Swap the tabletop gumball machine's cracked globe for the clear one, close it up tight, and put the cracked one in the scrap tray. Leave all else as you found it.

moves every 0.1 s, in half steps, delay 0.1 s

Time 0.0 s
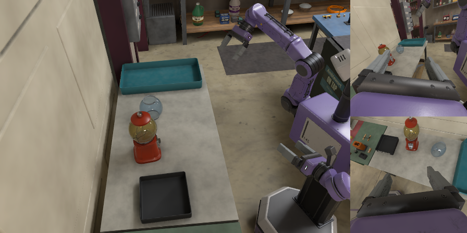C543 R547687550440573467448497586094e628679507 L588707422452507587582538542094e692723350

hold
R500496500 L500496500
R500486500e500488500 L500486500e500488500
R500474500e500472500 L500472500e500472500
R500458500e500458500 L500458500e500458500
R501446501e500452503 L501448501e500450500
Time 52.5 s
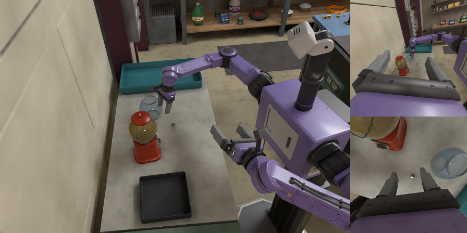C543 R463759537476597491442493581060e553710578 L527668410461507592586538534094e623683326

R450396434492530514500
R447400431492528514500
R445404430490528513500
R443414424490528513500
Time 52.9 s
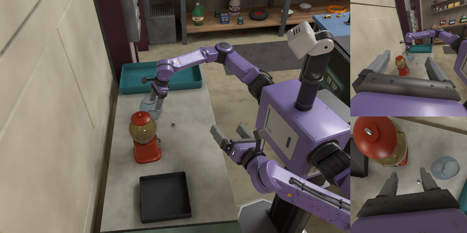C543 R454740525467594492459493591060e546699573 L526668410461507592586538534094e623683326

R438426417490528513500
R437450416492528514500
R441478420492530514500
R453500437492530514500
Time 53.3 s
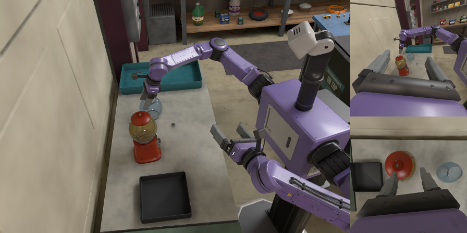C543 R443728511458591494476496597060e536687563 L527668409461507592586538534094e623683326

R464510457490528516500
R477510478493522513500
R491508492494514509500
R499502499
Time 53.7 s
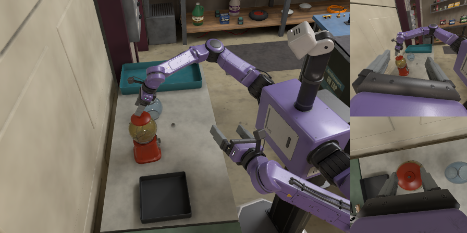C543 R437729503450587497493499600060e531684556 L526668409461507592586538534094e623683326

hold
hold
hold
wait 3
R500510500
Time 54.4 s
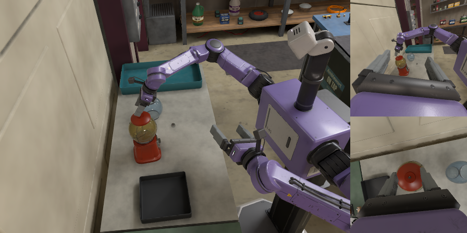C543 R437729503449586497494500600060e531685556 L527668409461507592586538534094e623683326

R500520500501500499500
R499532501
R499534501
R500530500
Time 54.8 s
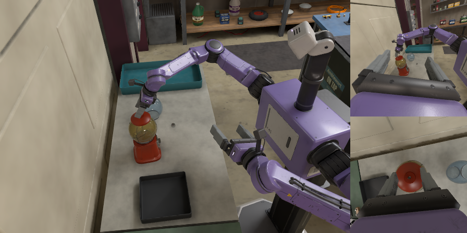C543 R437733503450586497494500600060e531685556 L527668409461507592586538534094e623683326

R500520500
R500510500
R500504500
hold
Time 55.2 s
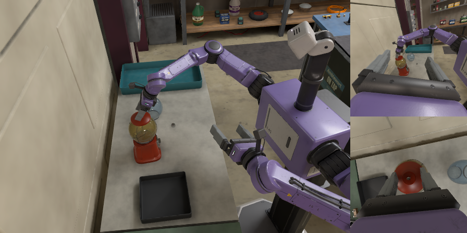C543 R437736503450586497494500600060e530687556 L527668410461507592586538534094e623683326

R500500500500498500460
R500500500500498500460
R500500500500500500460
R501502501500500500466
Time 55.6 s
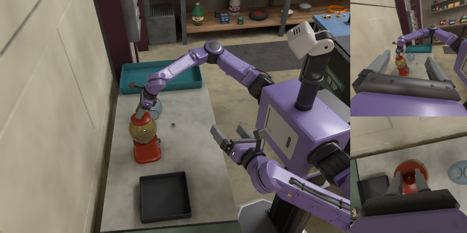C543 R437736503450586497493500600034e530687556 L527668409461507592586538534094e623683326

R501500501
R501492501
R500480503
R500458503
R501438501
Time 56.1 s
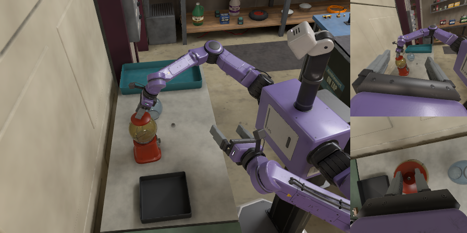C543 R436736503450587497493500600034e530687556 L526668409461507592586538534094e623683326

R501436501
R500448500
R500466500
hold
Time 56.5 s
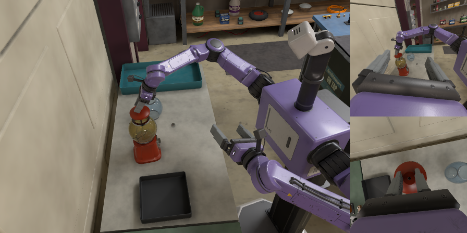C543 R437725503450586497494500600034e531683555 L527668410461507592586538534094e623683326

hold
hold
hold
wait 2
R500498497
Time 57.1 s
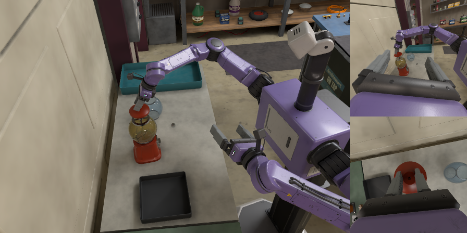C543 R437724503450586497494500600034e531683555 L527668410461507592586538534094e623683326

hold
hold
hold
R516490510500502500500
R534482519500506500500
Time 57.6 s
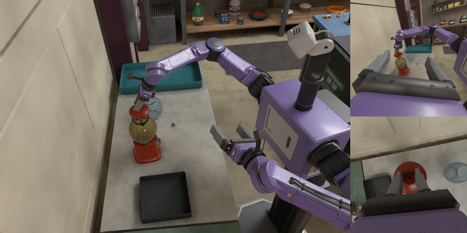C543 R437723503450586497494500600034e531683555 L526668409461507592586538534094e623683326

R568482539
R595494551500506500500
R610518560499506499500
R610544560500506497500
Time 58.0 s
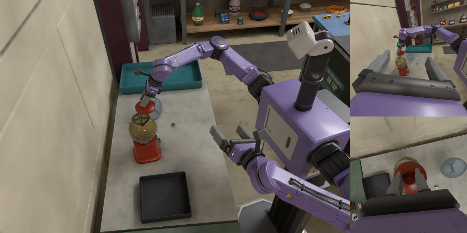C543 R446721508449586498497500600034e538685563 L526668409461507592586538534094e623683326

R595576551500506497500
R578598540501506499500
R561614532501506499500
R553622526501506499500
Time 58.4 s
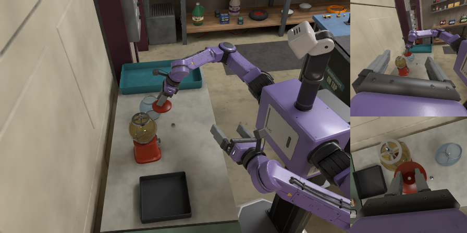C543 R464732518449586500500500600034e550702576 L527668410461507592586538534094e623683326

R543626522500506497500
R537630519501506499500
R528630517500506500500
R524632512500506500500
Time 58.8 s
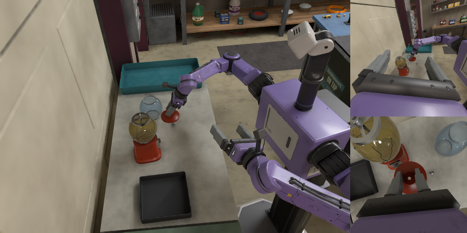C543 R472755522450586502504500600034e559718579 L527668410461507592586538534094e623683326

R517630508500506500500
R514628505500506500500
R510618504500506500500e484484499
R506604503500506500500e467468496
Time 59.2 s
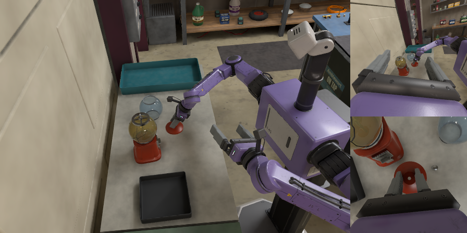C543 R476779524450586504508500600034e564723580 L527668410461507592586538534094e623683326

R504586501500506500500
R501568501500506500500
R500548503
R501532501
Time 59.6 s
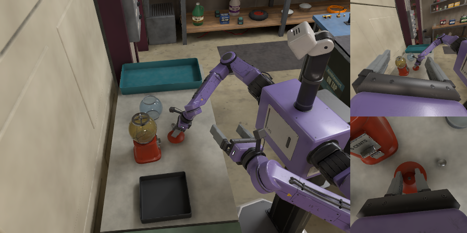C543 R477796525450586506512500599034e556716578 L526668410461507592586538534094e623683326

R501516501
R501506499
hold
hold
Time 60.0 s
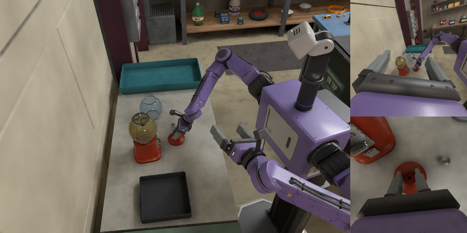C543 R477800525450586506513500599034e550709576 L527668409461507592586538534094e623683326

hold
R500502500499500499518
hold
hold
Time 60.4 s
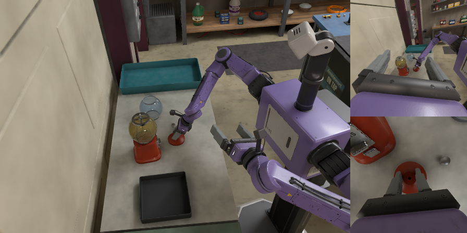C543 R477800525450586506513500599051e550709576 L527668410461507592586538534094e623683326

hold
R500496500
R500480500501498501500
R499458499501496501500e555562521
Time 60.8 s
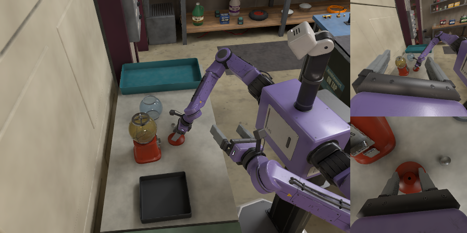C543 R477800525450587506513500599052e551709576 L527668409461507592586538534094e623683326

R496424496500494500500e570576520
R494396497500494500494
R489380494500494500500
R483376489
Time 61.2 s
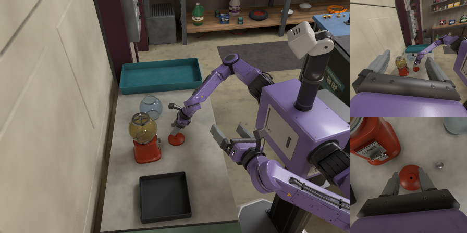C543 R476786524450586504509500600046e561721579 L527668410461507592586538534094e623683326

R473374485501494499500
R466376481500494500500
R460378478500494500500
R456382474500494500500
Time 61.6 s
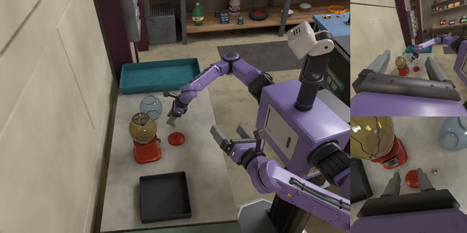C543 R471763521450587503506500600046e559718579 L526668409461507592586538534094e623683326

R450384471500494500500
R443388470500494500500
R435394464500494500500
R427402460500494500500
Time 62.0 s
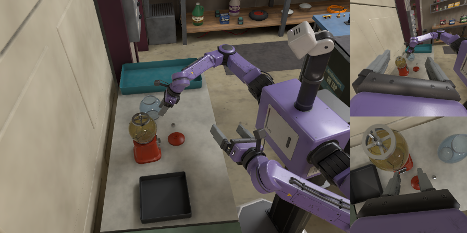C543 R462743516450587501502500600046e550703576 L527668410461507592586538534094e623683326

R419416454500494500500
R413432451499494501500
R416460451499494501500
R423486456500494503500
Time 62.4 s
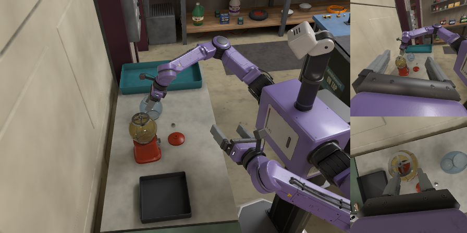C543 R447728508450587499498500600046e539686565 L527668409461507592586538534094e623683326

R443508470501494501500
R462516482500494503500
R482514493499496501500
hold
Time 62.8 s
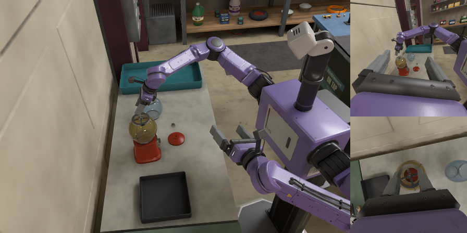C543 R437728502450587498494500600046e532681555 L526668409461507592586538534094e623683326

hold
hold
hold
hold
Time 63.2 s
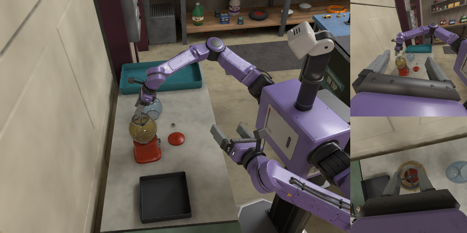C543 R437729502450586497494500600046e531682555 L527668410461507592586538534094e623683326

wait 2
R500514500
R501530499
R501546499
R500552500
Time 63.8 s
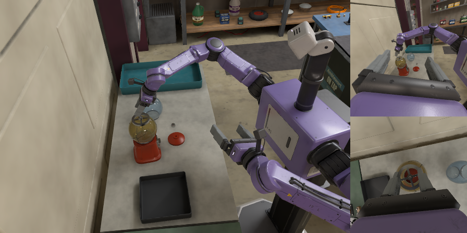C543 R437731502450586497494500600046e531683555 L527668409461507592586538534094e623683326

R499546501
R500532500
R500516500
hold
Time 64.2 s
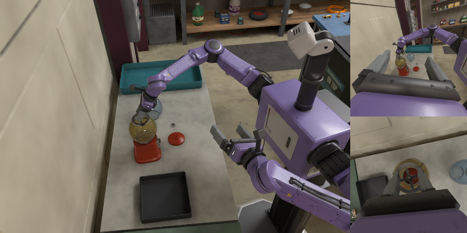C543 R437739502450586497494500600046e530685555 L526668410461507592586538534094e623683326

hold
hold
R500500500500500500460
R500500500500500500460
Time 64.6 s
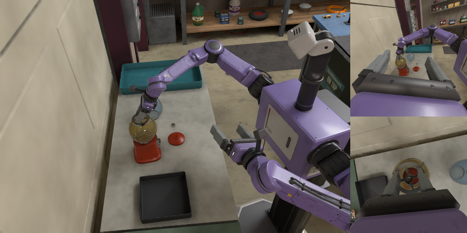C543 R437740502450586497494500600046e530685556 L527668409461507592586538534094e623683326

R500500500500500500460
R500500500500500500481
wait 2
R500494500
R500484500
R500466500
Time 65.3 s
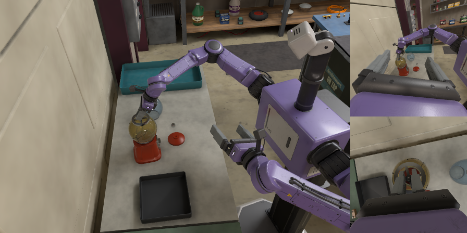C543 R437740502450586497494500600019e530685556 L527668409461507592586538534094e623683326

R501446499
R501436499
R503440500
R500456500
